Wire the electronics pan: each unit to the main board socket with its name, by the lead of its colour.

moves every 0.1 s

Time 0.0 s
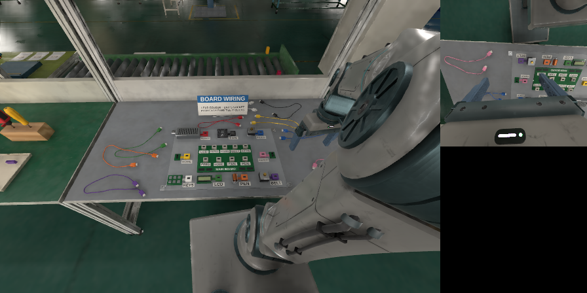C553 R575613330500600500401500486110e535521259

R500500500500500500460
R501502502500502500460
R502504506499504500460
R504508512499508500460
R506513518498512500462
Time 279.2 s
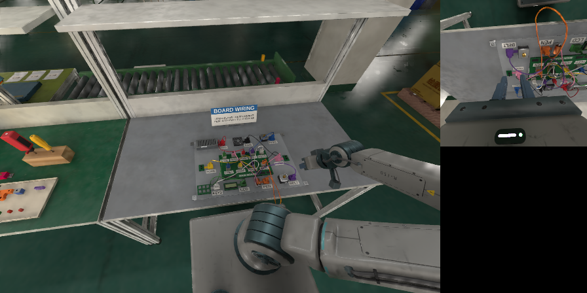C553 R592660339495593538401500485027e605558243

R468502507497492499500
R462502508496491499500
R458502509496490499500
R456502510496490499500
R455502510496491499500
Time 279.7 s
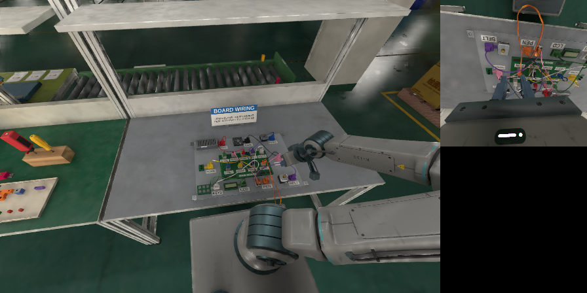C553 R574661343491595530404501470027e604554260

R455502511497491499500
R455502510497490499500
R454503510496490499500
R454503510496491499500
R455502511497491499500
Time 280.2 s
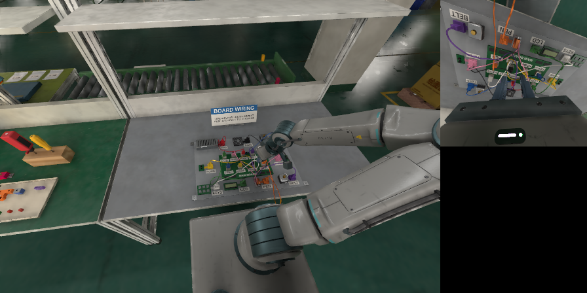C553 R546662350489597521412500452027e599551286

R456502510497491498500
R455502510497491498500
R454502511497490498500
R455502511497490498500
R455503510497491498500e477512543
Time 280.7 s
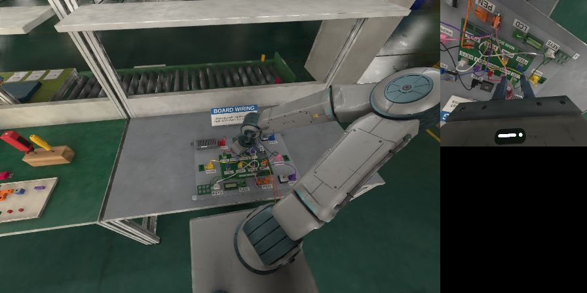C553 R524663355490598514421500439027e588554311

R455503510497491498500
R455506511497491498500
R457510511498490497500
R461517509498490497500
R467523507498491498500
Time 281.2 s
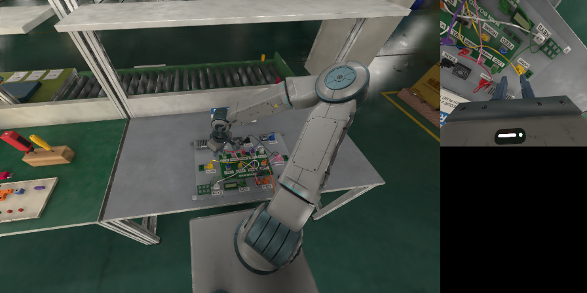C553 R497668361493600506435500424027e572562334

R479526505498491498500
R489525502498491497500
R496520501498491497500
R499515500498491497500
R500509500499491497500
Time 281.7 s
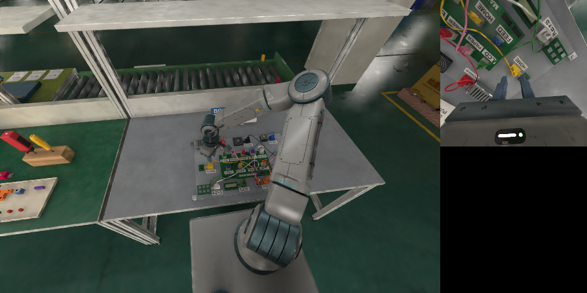C553 R491681363498600501449500414027e563573345

R500505500499492498500
R500503500499495499500
hold
hold
hold
hold
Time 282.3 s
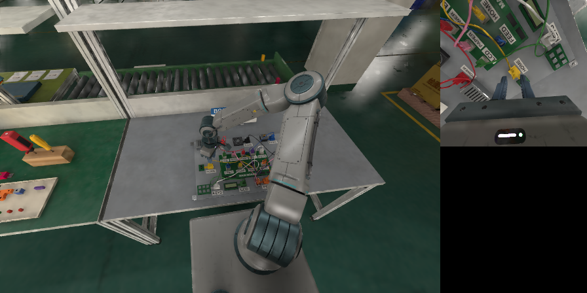C553 R491682363500600500456500410027e562574346

R498504501
R496508501
R496510501
R497510501
R497510501
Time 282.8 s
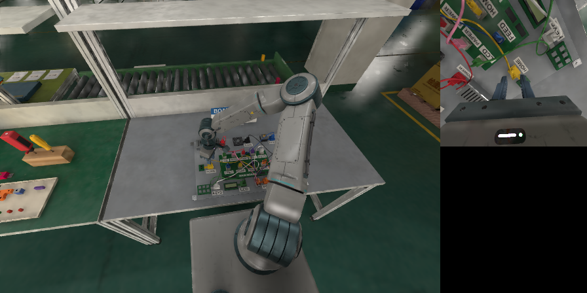C553 R489686363500600500456500410027e560577348

R498510501
R499510501
R500509500e499508504
R500506500e500507503
hold
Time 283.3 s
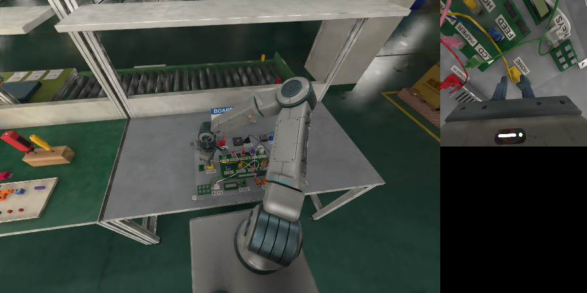C553 R489691364500600500456500410027e559581350

R500501500
R500500500500500500482
hold
hold
hold
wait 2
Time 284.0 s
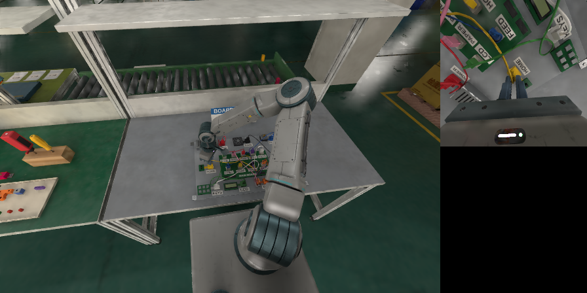C553 R489691364500600500456500410009e559581350

R500502500
R500504500
R500506500
R500507499
R501507499
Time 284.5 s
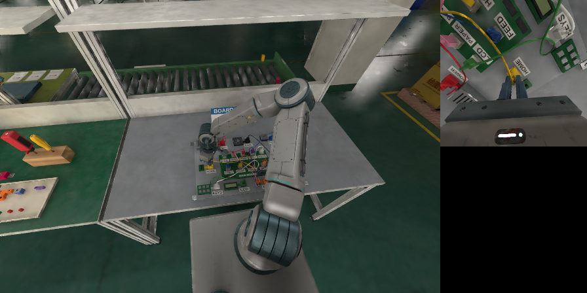C553 R488693364500600500456500410009e559582351

R501509500
R501510500
R501511500
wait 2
R501506500
R501501500
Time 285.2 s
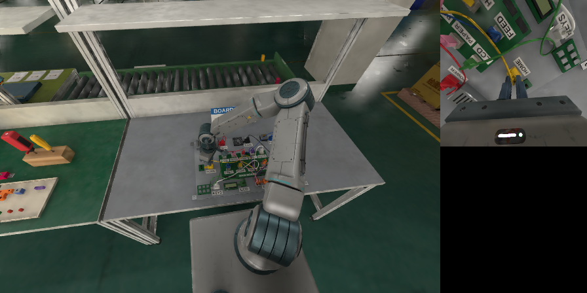C553 R488693364500600500456500410009e558582351

hold
R501500500
hold
hold
R501500500500500499518
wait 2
